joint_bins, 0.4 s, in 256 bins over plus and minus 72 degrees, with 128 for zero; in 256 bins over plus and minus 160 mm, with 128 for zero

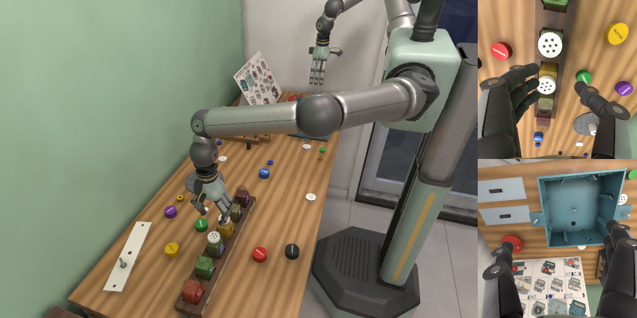R joints -19 128 23 131 -64 26 61, 398 -335 270, 1 0 -100, 0 100 0, 126, tips 0 -75 145, 23 74 147, 0 74 147, -23 74 147. L joints 109 56 -126 63 -77 19 -81, 560 558 157, -1 0 -100, 100 6 -1, 50, tips 0 34 145, 23 -34 147, 0 -34 148, -23 -33 147. Torso joints 789. Base. Camera 213 1126 859, 32 -73 -60, -93 -36 -5

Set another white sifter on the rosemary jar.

128 128 128 128 128 128 128 255 128 128 128 128 128 128 128 128 128 128 128 128 132 134 136 172 127 115 175 102 128 128 128 128 128 128 128 128 128 128 128 128 129 128 128 128
